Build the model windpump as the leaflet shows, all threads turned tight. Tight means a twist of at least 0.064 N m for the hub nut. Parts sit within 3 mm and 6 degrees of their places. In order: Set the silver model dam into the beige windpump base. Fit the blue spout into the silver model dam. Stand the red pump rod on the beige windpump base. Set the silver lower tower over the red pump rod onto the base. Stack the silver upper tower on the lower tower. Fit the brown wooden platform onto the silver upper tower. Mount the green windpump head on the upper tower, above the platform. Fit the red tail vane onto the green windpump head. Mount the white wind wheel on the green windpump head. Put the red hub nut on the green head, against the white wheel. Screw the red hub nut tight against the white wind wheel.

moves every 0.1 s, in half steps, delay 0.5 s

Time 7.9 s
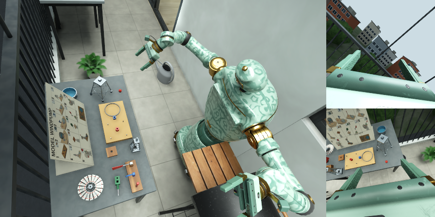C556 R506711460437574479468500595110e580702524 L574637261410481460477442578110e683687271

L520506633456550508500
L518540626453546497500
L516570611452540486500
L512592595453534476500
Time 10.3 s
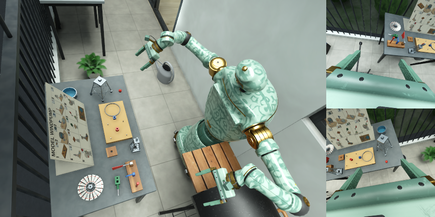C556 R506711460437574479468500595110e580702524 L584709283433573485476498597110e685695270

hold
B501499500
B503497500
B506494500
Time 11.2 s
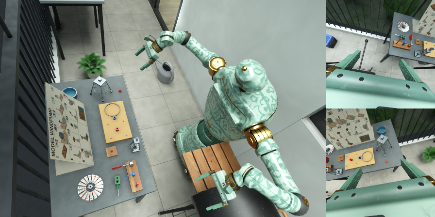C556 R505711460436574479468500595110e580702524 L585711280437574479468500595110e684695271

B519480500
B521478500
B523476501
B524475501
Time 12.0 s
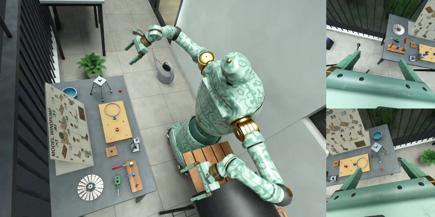C556 R487711469437574479468500595110e563702532 L567711289437574479468500595110e668695279

B528471501
B528471501
B528471500
B528472500
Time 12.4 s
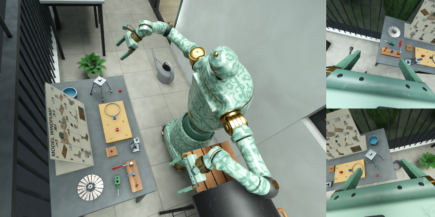C556 R473711476437574478468500595110e549702539 L553711296437574479468500595110e655695286

B527472501
B526473501
B525474501
B523476500
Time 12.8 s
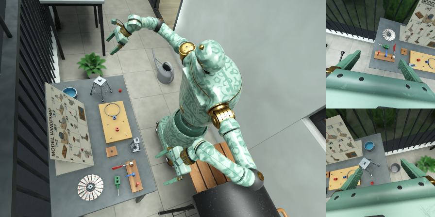C556 R457711483437574478467500594110e533702547 L538711304437574478467500595110e639695294

B522477500
B521479500
B519481501
B516483501
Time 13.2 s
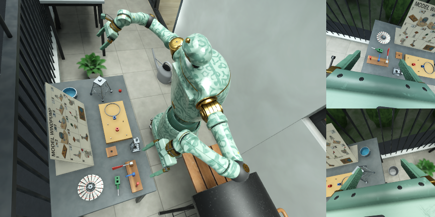C556 R442711491437574478467500594110e518702554 L523711311437574478467500594110e624695302

B514485500
B513487500
B511489500
B508492500
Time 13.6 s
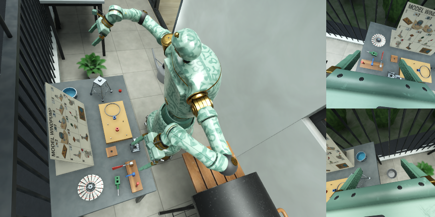C556 R430711496437574478467500594110e505702560 L511711317437574478467500594110e612695308

B505495500
hold
hold
hold
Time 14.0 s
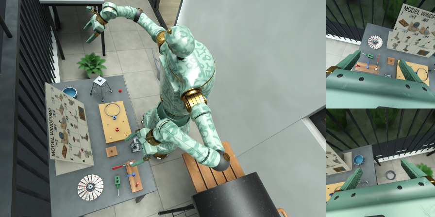C556 R422711500437574478467500594110e497702564 L504711321437574478467500594110e604695312

hold
hold
R495512482500498500500
R491528462501496498500
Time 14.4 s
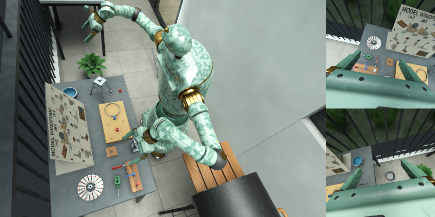C556 R420711501437574478467500594110e494702566 L501711322437574478467500594110e601695314

R483542439501492496500
R477548422501490496500
R477546410502486494500
R477544403504482495500
R477544403504480495500
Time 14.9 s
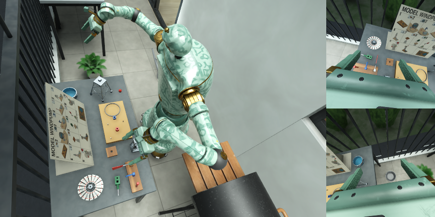C556 R419713498437574477466500594110e493703565 L501711322437574478467500594110e601695314

R477544403504480493500
R478548406504480493500
R477556410504480495500
R477566418504482495500
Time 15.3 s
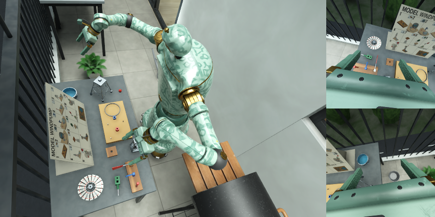C556 R414723481443577473458500591110e483709555 L501711322437574478467500594110e601695314

R478574427504484495500
R480582435503486497500
R479588444503488497500
R480588454501490498500
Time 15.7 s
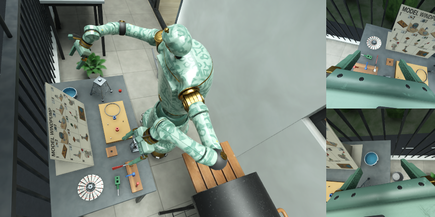C556 R409734460451581468445500583110e473713538 L501711322437574478467500594110e601695314

R482584463500492500500
R487568475500496500500
R492550485
R495524494
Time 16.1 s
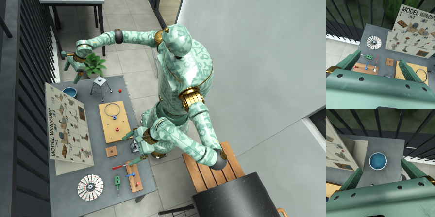C556 R405751444459584465435500576110e468720523 L501711322437574478467500594110e601695314

hold
hold
hold
hold
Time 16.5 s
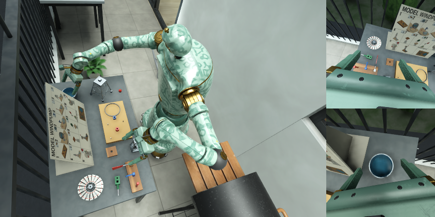C556 R401767437462585464431500573110e469726513 L501711322437574478467500594110e601695314

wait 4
R504512501
R506526502
R502536499502498501500
R497540495
R496532493500500500500
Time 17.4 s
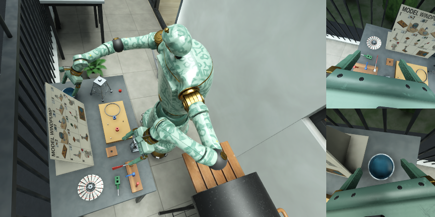C556 R401769436461585464432500573110e469728512 L501711322437574478467500594110e601695314

R496522493
R497512497
hold
R502498501
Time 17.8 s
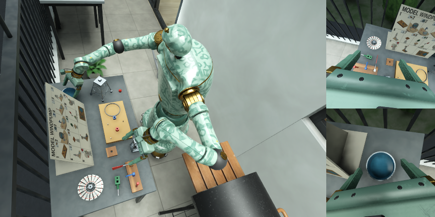C556 R401776436461585464431499572110e470730511 L501711322437574478467500594110e601695314

R502498501500500500460
R502498501500500500460
R500498500500500500460
R500498500500500500490
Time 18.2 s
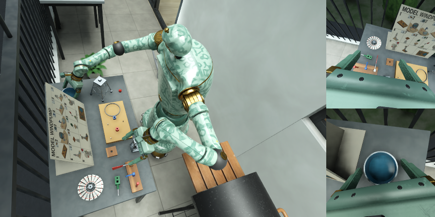C556 R400780435461585464431500573110e471732508 L501711322437574478467500594110e601695314

R502498501500500500490
R502498501500500500490
hold
hold
